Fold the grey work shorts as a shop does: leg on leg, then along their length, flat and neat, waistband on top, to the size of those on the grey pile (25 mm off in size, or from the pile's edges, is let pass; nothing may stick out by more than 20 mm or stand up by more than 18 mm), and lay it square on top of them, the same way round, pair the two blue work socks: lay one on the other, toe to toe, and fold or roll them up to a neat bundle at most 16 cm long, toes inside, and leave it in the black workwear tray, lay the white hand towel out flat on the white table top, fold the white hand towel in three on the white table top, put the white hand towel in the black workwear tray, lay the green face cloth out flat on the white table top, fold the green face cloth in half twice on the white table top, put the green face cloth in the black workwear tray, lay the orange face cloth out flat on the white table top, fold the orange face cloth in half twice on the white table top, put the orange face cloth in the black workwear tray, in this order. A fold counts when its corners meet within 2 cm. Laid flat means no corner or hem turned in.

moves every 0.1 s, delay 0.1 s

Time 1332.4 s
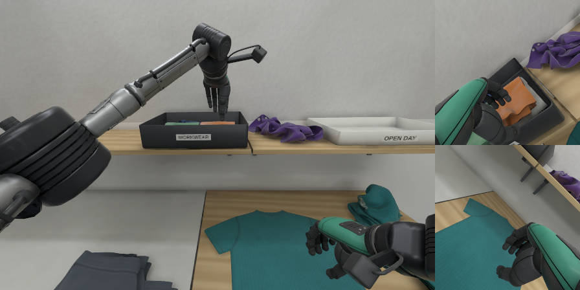C518 R551586322496599517477483596030t515524625i521569625m504569626r487570621l472572609e624548234 L501519392502598522492522403047t515484624i521422626m504422626r487422622l472419609e446518304 E508512

L500501497498500501500t500511500i500489500m500489500r500489500l500489499
L500502498498500500500
L500502499
hold
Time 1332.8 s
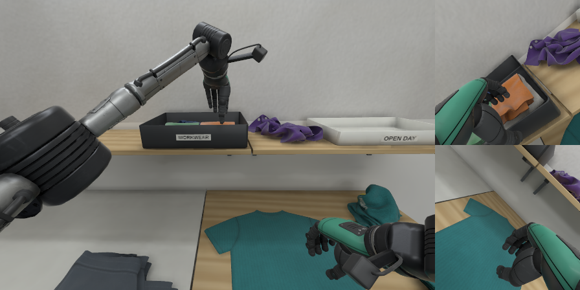C518 R551586322496599517477483596030t515524625i521569625m504569626r487570621l472572609e624548234 L501520390501598518492518402068t515495624i521411626m504411626r487411622l472409608e446518304 E508512

hold
hold
L500501500499500500500
L500503500
L500504499499499500500
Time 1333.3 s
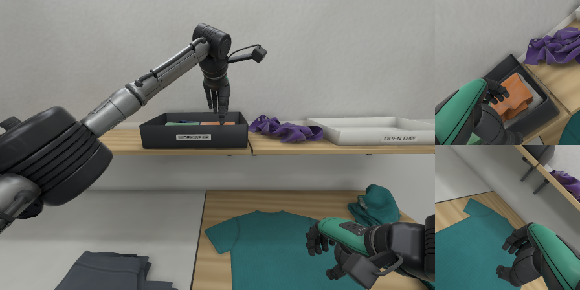C518 R551586322496599517477483596030t515524625i521569625m504569626r487570621l472572609e624548234 L501521390502599517492517402070t515496624i521411626m504411626r487410622l472409608e447518304 E508512

L499505499498499500500
L499506500
L500506500499500501500
L500505500498499501500
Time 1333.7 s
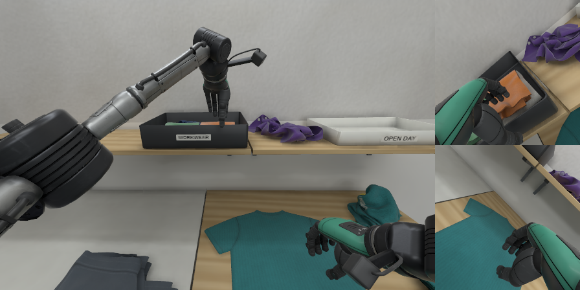C518 R551586322496599517477483596030t515524625i521569625m504569626r487570621l472572609e624548234 L501523390501599515493515401070t515496624i521411626m504411626r487410622l472409608e447519304 E508512

L500505500
L500504500499500500500
L499505500499500500500
L500505500498499500500
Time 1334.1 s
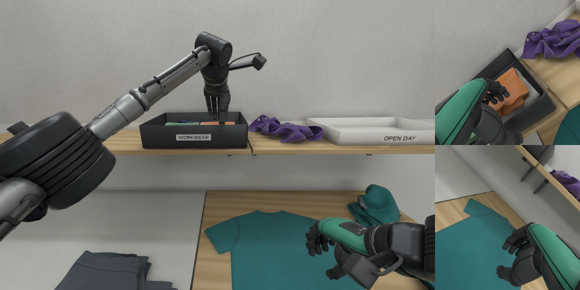C518 R551586322496599517477483596030t515524625i521569625m504569626r487570621l472572609e624548234 L501525390501599513493513401070t515496624i521411626m504411626r487410622l472409608e447520304 E508512

L500505500498499500500
L500505499
L500506499499500500500
L499506500498500500500
